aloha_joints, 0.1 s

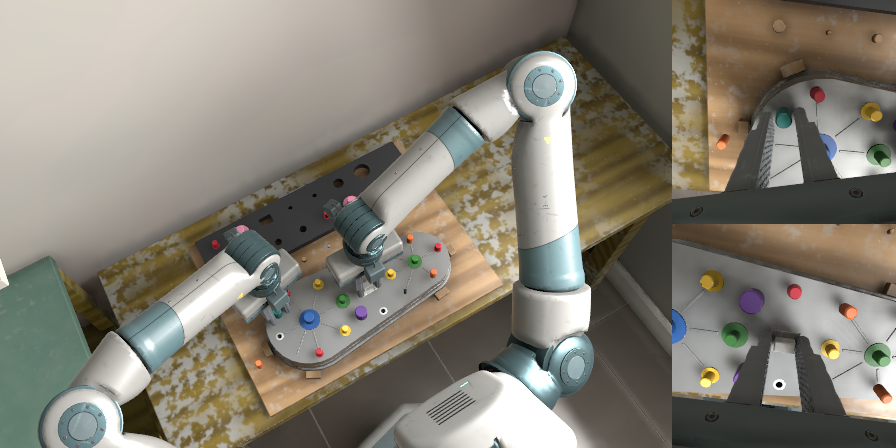R joints -44 145 62 134 119 -68 98, 405 -147 69, 0 0 -100, -25 -97 0, 27. L joints 121 18 -104 111 -63 77 -93, 485 13 73, 0 0 -100, 0 -100 0, 23. Torso joints 371. Base. Camera 37 157 1292, 37 -26 -89, -69 -72 -8
[2.114, 0.318, -1.815, 1.944, -1.106, 1.338, -1.631, 0.18, -0.763, 2.539, 1.084, 2.331, 2.082, -1.180, 1.714, 0.21, 0.371, 0.000, 0.000, 0.000]

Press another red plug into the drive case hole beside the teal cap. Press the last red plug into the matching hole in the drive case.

[2.141, 0.316, -1.802, 1.906, -1.068, 1.368, -1.665, 0.18, -0.734, 2.527, 1.107, 2.297, 2.136, -1.224, 1.668, 0.21, 0.371, 0.000, 0.000, 0.000]
